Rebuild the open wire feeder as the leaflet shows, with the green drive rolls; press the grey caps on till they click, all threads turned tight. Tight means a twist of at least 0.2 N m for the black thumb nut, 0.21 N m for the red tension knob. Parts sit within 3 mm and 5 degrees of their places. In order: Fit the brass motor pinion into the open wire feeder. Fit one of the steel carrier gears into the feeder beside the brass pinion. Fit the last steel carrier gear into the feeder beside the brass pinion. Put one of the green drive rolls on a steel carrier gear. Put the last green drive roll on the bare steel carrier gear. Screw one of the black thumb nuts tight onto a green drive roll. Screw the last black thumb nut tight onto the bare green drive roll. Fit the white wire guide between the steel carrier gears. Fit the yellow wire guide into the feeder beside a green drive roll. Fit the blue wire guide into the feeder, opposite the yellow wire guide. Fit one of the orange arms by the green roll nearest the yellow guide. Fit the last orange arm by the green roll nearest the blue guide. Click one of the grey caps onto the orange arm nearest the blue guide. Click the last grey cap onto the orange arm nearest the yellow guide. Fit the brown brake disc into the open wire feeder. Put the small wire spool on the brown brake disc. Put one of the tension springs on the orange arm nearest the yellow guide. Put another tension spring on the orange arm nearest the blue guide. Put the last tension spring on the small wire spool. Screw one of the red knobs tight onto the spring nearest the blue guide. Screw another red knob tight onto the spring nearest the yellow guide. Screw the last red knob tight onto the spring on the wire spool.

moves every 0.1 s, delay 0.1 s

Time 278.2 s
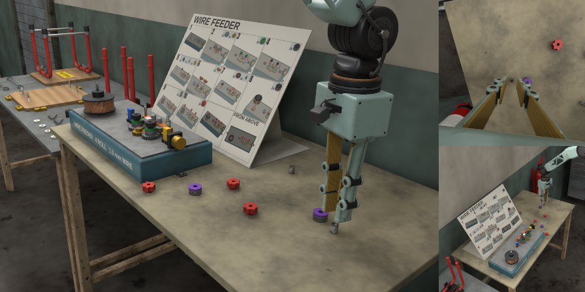C523 R559608433500600500464500593031e475452393

R500517500
R500519500
R500516500
R500509500
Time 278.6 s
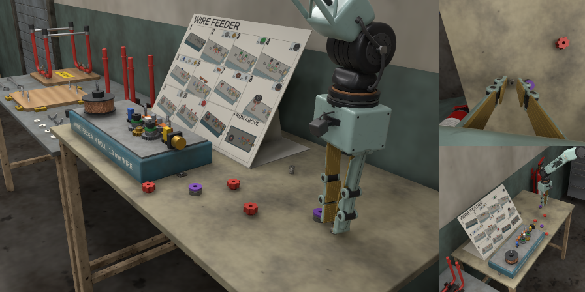C523 R559616433500600500464500593031e477456394

R500503500
hold
R500501500
hold
R500500500500500500470
